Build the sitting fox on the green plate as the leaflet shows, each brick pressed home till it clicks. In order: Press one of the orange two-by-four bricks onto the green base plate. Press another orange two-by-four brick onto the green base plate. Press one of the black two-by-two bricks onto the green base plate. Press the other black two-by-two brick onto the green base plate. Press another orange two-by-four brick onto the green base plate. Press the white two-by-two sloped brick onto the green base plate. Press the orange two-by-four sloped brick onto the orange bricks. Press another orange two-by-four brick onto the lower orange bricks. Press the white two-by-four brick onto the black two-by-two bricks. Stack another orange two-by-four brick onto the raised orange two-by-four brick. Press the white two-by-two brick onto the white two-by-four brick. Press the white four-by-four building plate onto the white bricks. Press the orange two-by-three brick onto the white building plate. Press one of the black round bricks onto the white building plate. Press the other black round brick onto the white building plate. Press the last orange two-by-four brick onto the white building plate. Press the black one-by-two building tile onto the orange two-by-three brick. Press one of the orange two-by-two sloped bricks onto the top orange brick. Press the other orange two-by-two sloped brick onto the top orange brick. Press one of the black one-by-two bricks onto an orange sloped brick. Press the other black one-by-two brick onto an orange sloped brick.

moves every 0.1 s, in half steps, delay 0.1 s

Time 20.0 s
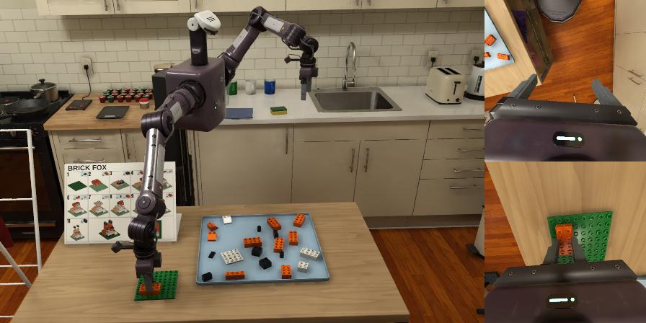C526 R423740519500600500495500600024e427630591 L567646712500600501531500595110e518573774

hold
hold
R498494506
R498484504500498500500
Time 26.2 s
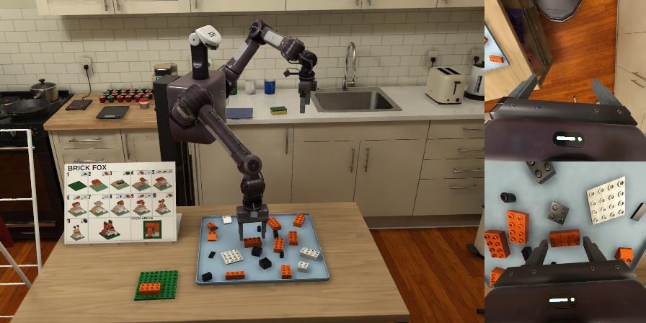C526 R505739580499600500401499486070e457613601 L567661713500600500531500595110e518588774

hold
hold
R498498502498500498460
R500498502498500498460
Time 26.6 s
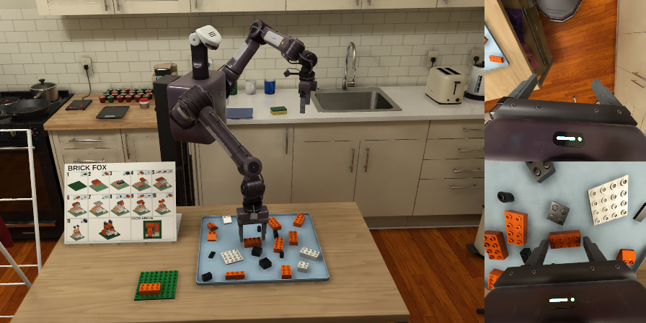C526 R505741580500600500401499486070e457614601 L567661713500600500531500595110e518588774

R500498502500500500460
hold
R498498502
R498498502500500500460
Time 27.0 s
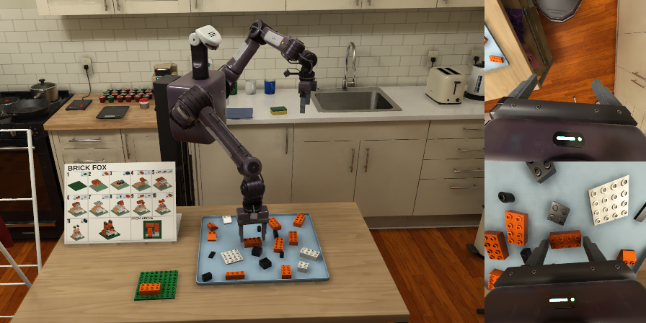C526 R506741580500600500401500486057e458614601 L567661713500600500531500595110e518588774

R498498502500500500490
R498498502500500500490
R498498502500500500490
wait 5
R498484504
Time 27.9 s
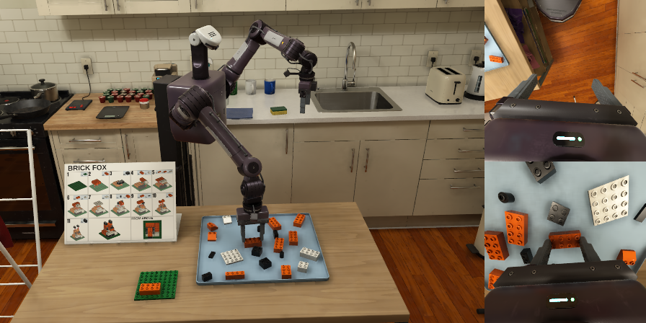C526 R506741580500600500401500486056e458614601 L567661713500600500531500595110e518588774

R498468502
R494448500
R484436494500502500500e464474506
R460442480e444484499
